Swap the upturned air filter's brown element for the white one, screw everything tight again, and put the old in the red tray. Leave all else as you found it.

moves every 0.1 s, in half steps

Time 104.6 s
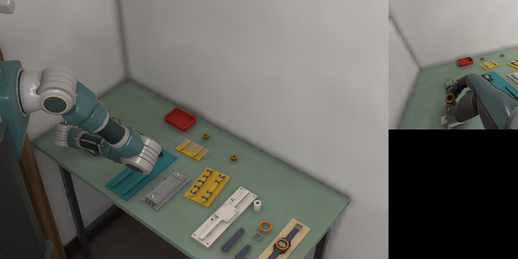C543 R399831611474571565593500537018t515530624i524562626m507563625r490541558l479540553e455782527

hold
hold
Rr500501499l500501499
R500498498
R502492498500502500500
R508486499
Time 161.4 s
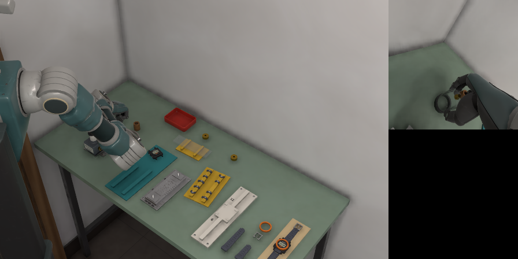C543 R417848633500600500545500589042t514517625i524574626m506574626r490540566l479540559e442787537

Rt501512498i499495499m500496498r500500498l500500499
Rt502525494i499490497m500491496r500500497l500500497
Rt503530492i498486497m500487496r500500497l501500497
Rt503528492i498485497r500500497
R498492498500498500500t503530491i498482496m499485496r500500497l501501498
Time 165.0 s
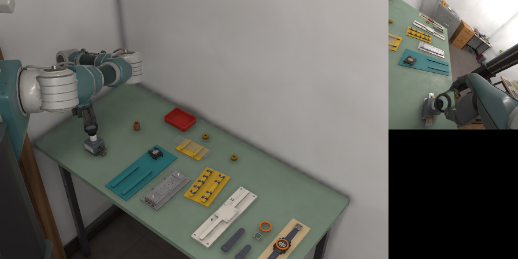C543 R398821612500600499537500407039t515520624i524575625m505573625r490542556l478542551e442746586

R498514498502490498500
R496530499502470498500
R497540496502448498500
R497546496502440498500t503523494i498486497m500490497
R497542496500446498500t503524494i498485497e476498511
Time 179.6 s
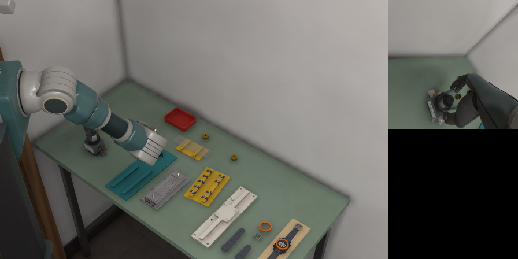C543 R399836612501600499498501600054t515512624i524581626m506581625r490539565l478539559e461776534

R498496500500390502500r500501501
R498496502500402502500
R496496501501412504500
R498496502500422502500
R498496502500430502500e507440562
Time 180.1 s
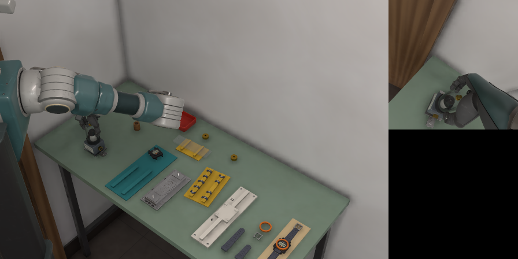C543 R399836613501600500424501565054t515512624i524581626m506581625r490540566l479539560e474756548

R498498502500432502500
R498498502502430500500
R496498501500424500500
R494496499500418502500
R494496499500408502500
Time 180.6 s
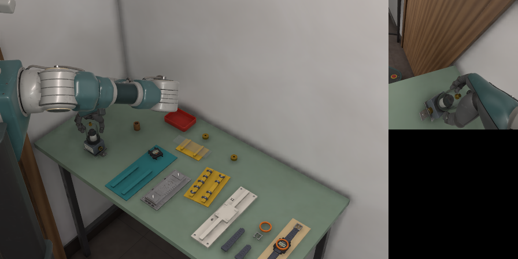C543 R399836613500600500400500508054t515512624i524581626m506581625r490540566l479539560e470752559

R495496497502396500500
R495498497502384500500
R495498497500378500500e419504576
R495500497500378498500
R497498496502378498500
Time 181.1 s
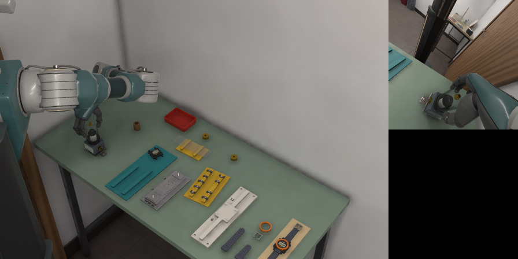C543 R398836613499600500429499429054t515512624i524581626m506581625r490540566l479539560e453754575

R499500494502378498500e421488558
R499498494502378498500e429478554
R499498496502378498500
R499500496502378498500
R501500496502392498500e466482525
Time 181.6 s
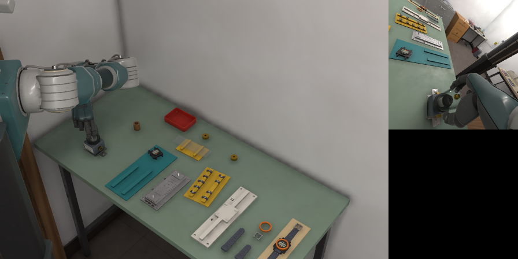C543 R398836612499600499526500403054t515512624i524581626m506581625r490540566l479539560e437751586

R502500498502414498500
R502498498502444498500
hold
hold
R498500498500500500500
hold
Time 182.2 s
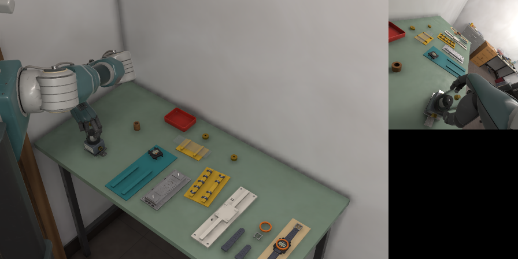C543 R399836612500600499572500430054t515512624i524581626m506581625r490540566l479539560e435748588

hold
Rt500503500i500497500m500498500
Rt500509500i500492500m500492500
Rt500512500i500489500m500488500
Rt501509499i499496499m500496499l500500499
Rt502522495i498491498m500494498r500500497l500500498
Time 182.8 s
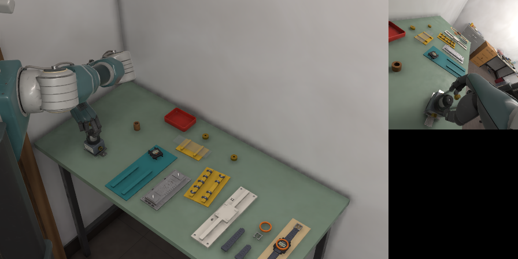C543 R398836612500600499572500430042t515517625i524575626m506574625r490540566l479539560e435748588

Rt503536489i498484496m499487495l500500497
R500498498500504500500t504537488i498481496m499485495r500500497
R499498496500522500500t504539486i498478494m499482494r500500497l501501497
R500498498500548500500m500482494r500500497
R498498498500582500500t504535488i498480495m500484495r500500497l501501498
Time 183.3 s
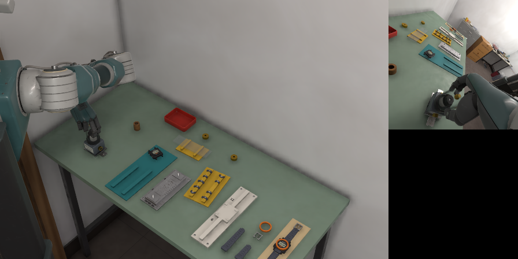C543 R398836612500600500565500424039t514520624i524575625m505573624r490540561l479540556e435749587

R498498498500608500500t505539486i497478495m500483494r500501497l500500498
R498498498500620500500t505536488i497480495m500484495l500500498e538514477
R498498500500622500500t504530491i497483496m500487496r500501497l500500498
R498500500500622500500t505533489i497482495m500486495l500501498
R498500500500622502500t506537487i497480495m499484494r500501498e574510448
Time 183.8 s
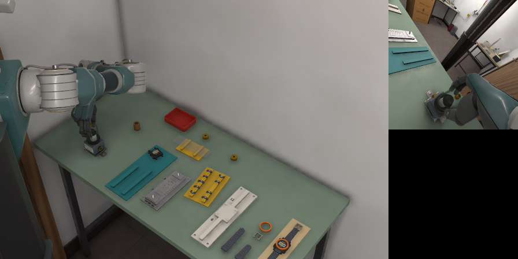C543 R398836613501600500466500406039t514520624i525574625m506573625r490541557l479541552e446753580

R500498500500622502500t506538486i497479494m499483494l500501499
R500498500500622502500t506539485r499502499
R500500500500624500500t506539486i497478494e582494428
R500500498500620502500
R498498498500604502500
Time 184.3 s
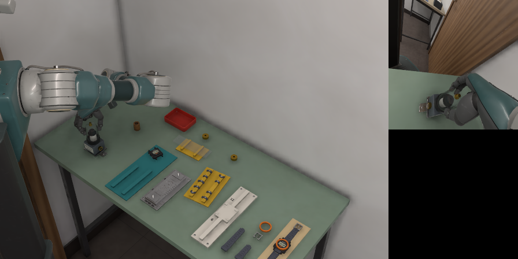C543 R399836613501600500404501473039t515520624i524575625m506573625r490543556l478542551e466752563

R498498498500588502500
R498500498500578500500t505536487i497479495m500484495
R497500496500574500500t503529492i498483497m500488497e524496465
R497500496500572502500e515522452
R495500497500570502500t503532490i497481496m500487496e504550434
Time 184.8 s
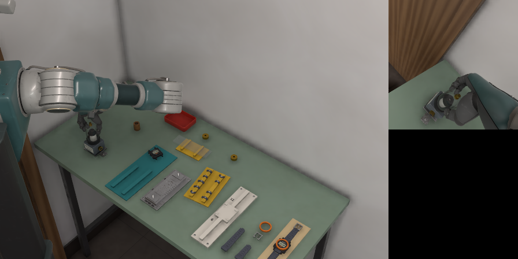C543 R399836613500600500413500550039t514519624i525574626m506573625r490543556l478542551e474751553

R497500496500574500500t504535488i497481495m500486495
R497500496500580500500
R498500498500586500500m500485495
R498500498500596500500t506536488
R500500498500610500500
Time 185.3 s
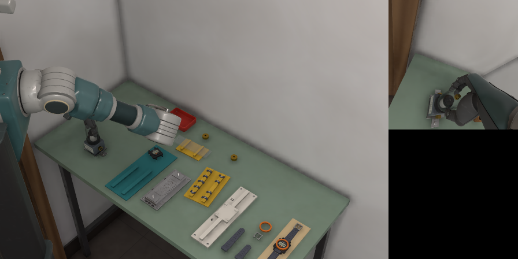C543 R399836613500600500465500594039t513519624i524574626m506573625r490543556l478542551e469768537

R500500498500620500500
R500500498500624498500
R497500496500620498500
R497500496498608498500
R497500496498592498500e395542514
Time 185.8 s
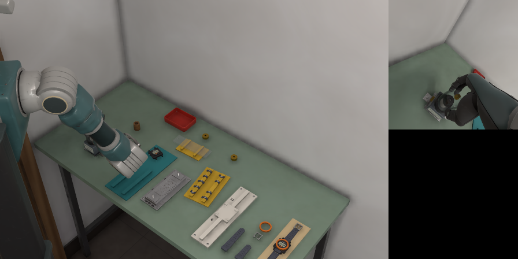C543 R399836612499600501559500580039t512519624i524574626m506573625r490543556l478542551e441789530

R499500496498580498500
R499500496498570498500t510535489
R499500494498562498500e435512524
R499500494498556498500t514533490i497483496m499486496e451504530
R497500494498550500500
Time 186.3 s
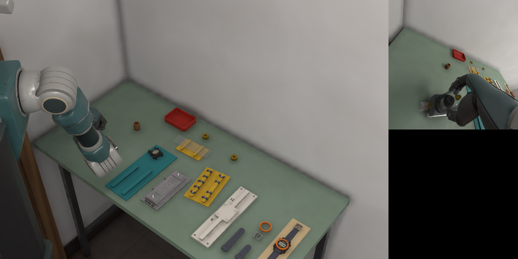C543 R399836612500600501594500535038t506520624i525572625m507574625r490543556l478542551e423794535

R499500494498544500500t518531491i496485496
R497500496500536500500t519530491m499487495
R495500497500524500500t521528492i495486496m499489496
R497498496500514500500t523526493i495487497m499490497
R498498498t523525494
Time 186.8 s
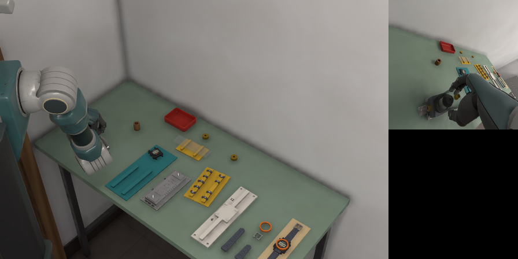C543 R399836611500600500599500511035t507522623i524573625m506571624r490543556l478542551e416794537

R497498505500504500500t522527492i497484496
Rt520528492
Rt514521495i498488497m500495498
Rt506507499i499496499m500498499
Rt500499500i500501500m500501500
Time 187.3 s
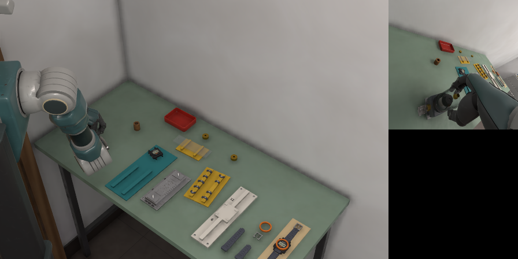C543 R399836611500600500599500510036t506521623i524574625m506571624r490543556l478542551e416794537

Rt501498500i500501500m500501500
Rt502498500i500502500m500501500
Rt503498500i500502500m500502500
Rt504494500i500505500m500505500r500499501l500499501
Rt507495501i500503500m501506500r500499502
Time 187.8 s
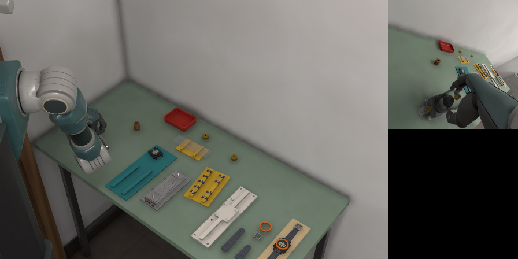C543 R399836612500600500600500509044t508517623i524578625m505574624r490543556l478541551e415794538

Rt507496501m501507501r500498506l501498505
R497492496t504495501i500504500m501507501r500499504l501499504
R497482496r501497504
R499462496506498501500t501498500r500499505l500500502
R499444496514498501500e501504486
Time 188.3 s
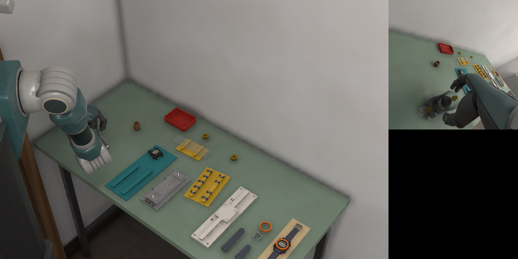C543 R399831612500600503599500510058t514510624i524583625m507583625r490539564l478540556e416794538

R500424492525496501500l500500502e505506473
R500414492533496504500
R512422498542494504500r500500501l501500502
R526448507544494506500t500504500i500497500m500497500
R547492522544494506500t500506500i500495500m500495500
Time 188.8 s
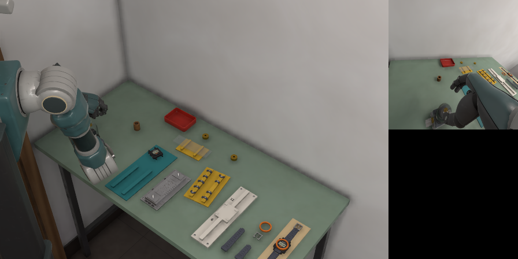C543 R401815613495595530599500514057t515511624i524583625m507583625r490540566l479539559e421795529

R564530535540494505500i500495500m500495500e572492448
R580564544533494504500t501509500i499496500m500496499r500500499e575486455
R589582550529496505500t500501500i500498500m500499500r500501500e567482467
R594592554523498504500t500508499i500495499m500495499r500500499e554482484
R594592554517498503500t500497500i500501500m500500501r500500501
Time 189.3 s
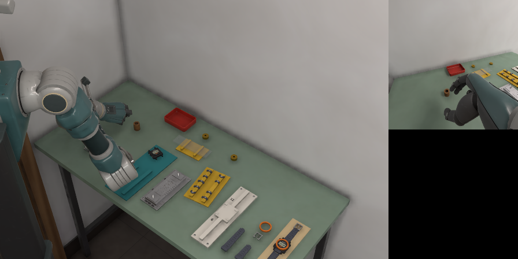C543 R423831627490583556598500519039t515521624i524575625m507575625r490540566l479540559e437792520

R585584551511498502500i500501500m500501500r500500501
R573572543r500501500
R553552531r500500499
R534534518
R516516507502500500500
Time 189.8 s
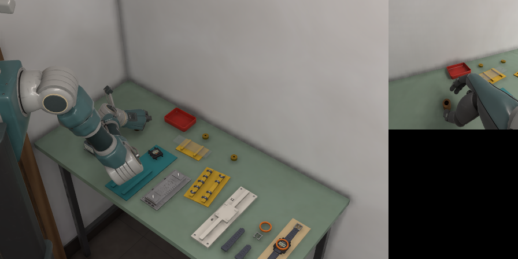C543 R437845635488581558598500520046t515516624i524577625m507577625r490540566l479539559e441790524

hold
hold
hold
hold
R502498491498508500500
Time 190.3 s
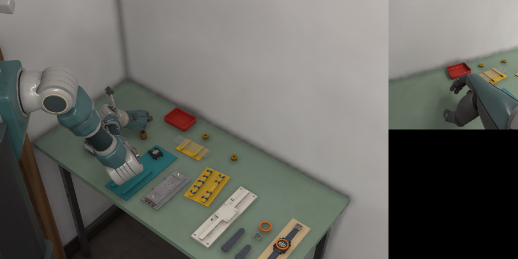C543 R437846636488580559598500520046t515516624i524577625m507577625r490540566l479539559e441790524

R508494480496520501500e492504500
R513492463494536499500e477510498
R519490452492550500500e464514501
R521494449490558500500
R520498456488558502500
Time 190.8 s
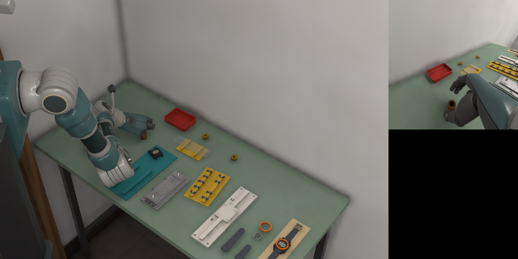C543 R443844626509584554599500483046t515516624i524577625m507577625r490540566l479539559e434793524

R513504469490544502500
R507508480494530501500
R502506489498516500500
hold
hold
hold
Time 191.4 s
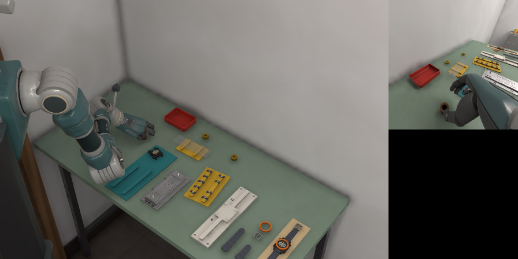C543 R445846622518586548593500464046t515516624i524577625m507577625r490540566l479539559e427794527

R495510505t500503500i500499500m500499500
R490524510t500511499i500495500m500495499r500500499l500500499
R488538514t500504500i500499500m500499500r500500501l500499500
R491544516t501511498i499494499m500494499r500500498l500500499
R496536511t500495501i500502501m500501501r500500501l500500501
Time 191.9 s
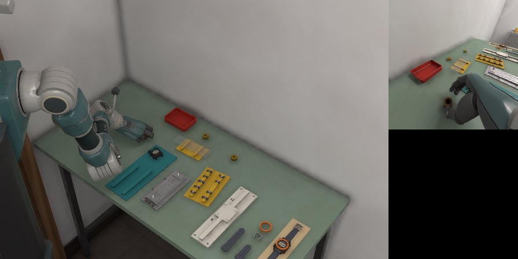C543 R444851625518586548594500465036t515523624i524574625m507575625r490540566l479539559e424794531

R497522505i500502501
R500508500t499493501r500500501
R500502498
hold
hold
Rt500504500i500496500m500497500
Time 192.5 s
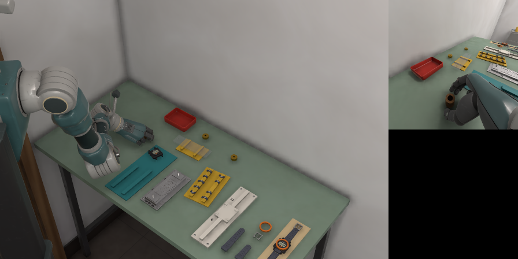C543 R443856626518586548594500465042t515519624i524575626m507575625r490540566l478539560e423794533

Rt500510500i500490500m500491500
Rt500513500i500486500m500488500
Rt500503500i500497500m500497500
Rt500506499i500496499m500497499r500500499l501500499
Rt501510497i499494498m499496498r500500497l501500497
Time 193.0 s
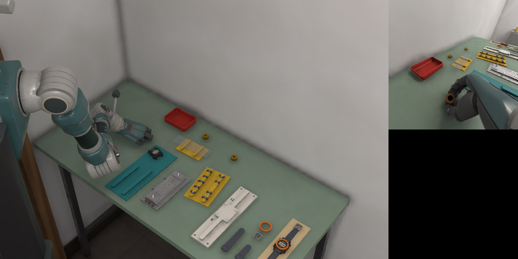C543 R443856626518586548594500465023t515528625i524565626m507566626r490540566l478539560e423794533

R498498498t501514497i499491498m499493498
R498494498t502511497r500500497l501500497
R500486500t502511497i499491497r500500497
R509474504500498500500r500500497l500500498e519496503
R523466514500496500500m500496498r500500497l500500498
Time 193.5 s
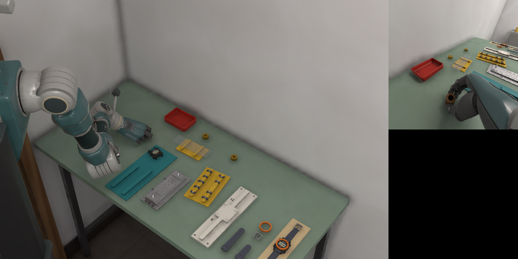C543 R444853626518586548594500465017t514531624i524564625m506563625r490540561l479539555e424794533

R548464530500492500500r500500497l500500498
R572466546500490500500
R595472562500488500500t503511497r500501498l500501498
R605480570500488498500
R604486566502488498500
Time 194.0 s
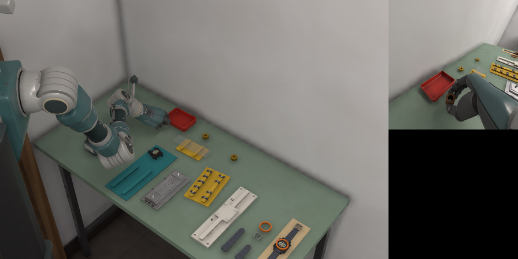C543 R460847637514586549596500472017t514531624i524563625m506563624r491540558l479540552e434789541

R590488556502490500500r499501499l500501499e540464551
R564490539500492500500
R541492525500494500500
R516498509r500502499l500501499
hold
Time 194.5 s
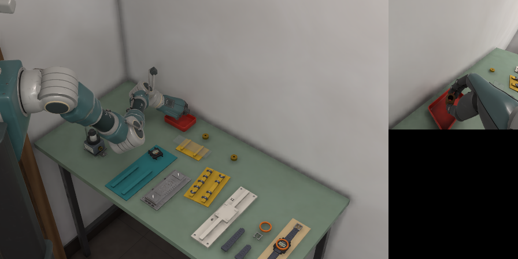C543 R478845649511586550598500479017t514531624i524563625m506563624r490542557l478542551e441783549

R497498496
hold
hold
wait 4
R499504496
R502514498498500502500
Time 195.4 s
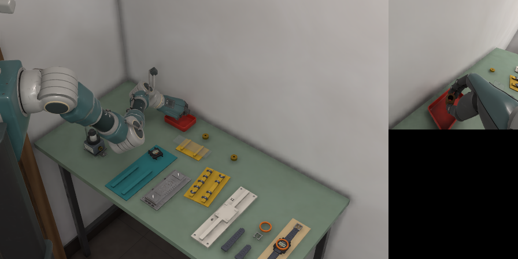C543 R478845649511586550598500479017t514531624i524563625m506563624r490543556l478542551e440783549

R502528498495500507500
R502536500495500507500
R500534498495500505500
R498528498496500503500
R498516498
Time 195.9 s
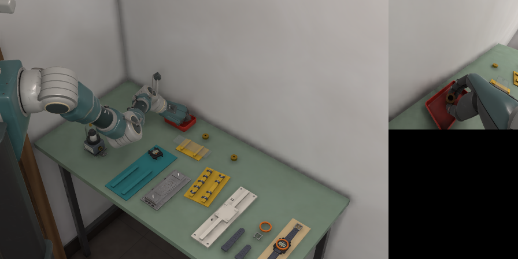C543 R479854649507588547598504479017t514531624i524563625m506563624r490543556l478542551e438782554

R497510496
Rt504512497
R498500498
hold
hold
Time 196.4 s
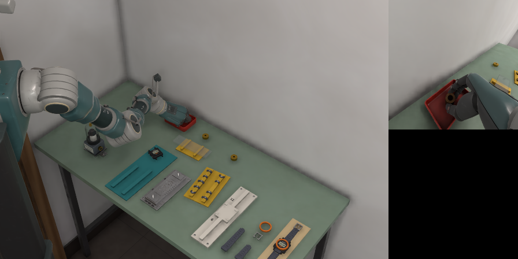C543 R479855649507588547598504479018t516530624i524564625m506562624r490543556l478542551e438782555

hold
Rt501506498i499496499m500498499
Rt499500500i500499500m500500501
Rt500499500i500501500m500501500
Rt500499500i500502500m500502500
Rt500498500i500502500m500503500
Rt500497500i500503500m500504500
Rt500495500i500505500m500505501r500500503l500498503
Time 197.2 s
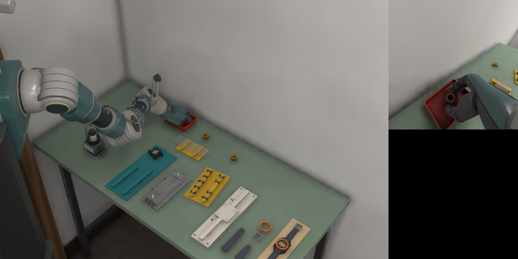C543 R479855649507588546598504479025t515527624i524567626m506566624r490543556l478542551e438782555

Rt500495500m500504501r500499504
Rt500497500i499502500m500503501r500497505l501498506
Rr500498505l501500504
R499492496r500500504l501500502
R499482496502500500500m500501500r500501503l500500502
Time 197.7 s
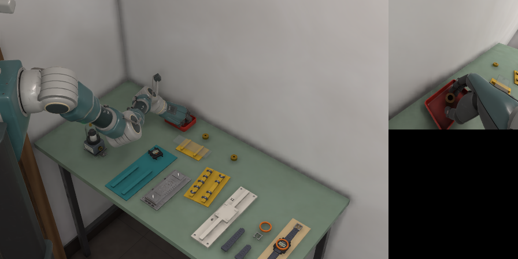C543 R479855649507588546598504479032t515523624i524570626m506570625r490541564l479540557e438782554

R496466489504498499500t500495500i500505500m500505500r500500502
R490448479508496499500t500489500i500511500m500511500r500500502l500500502
R483432463509496496500t500485500i500515500m500515500r500499501e533518427
R476418446513494493500t500483500i500516500m500517500e538516409
R465414431515494493500t500486500i500513500m500513500l500499501e536514398
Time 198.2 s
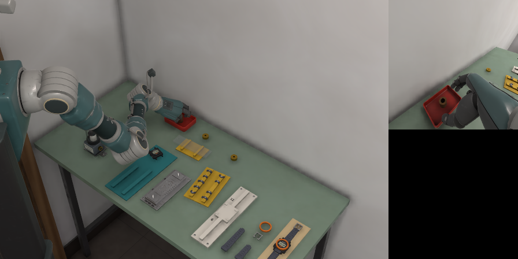C543 R476841642507585552598503482064t515508625i524587626m506587626r490540566l478540559e444786540

R456412419515494495500
R454418417515494495500
R459426424513494495500l501500500
R469442441511494496500
R478460459507496497500e514492455
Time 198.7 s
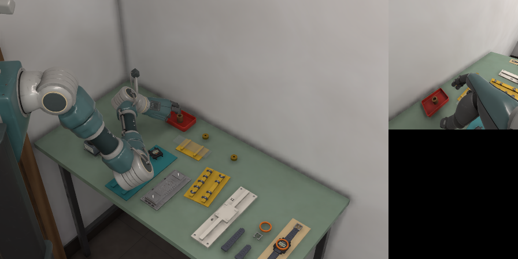C543 R466821624508577563599500488080t515499624i524594626m506594626r490540566l479539560e449787516

R486478478
R492490491
hold
hold
hold
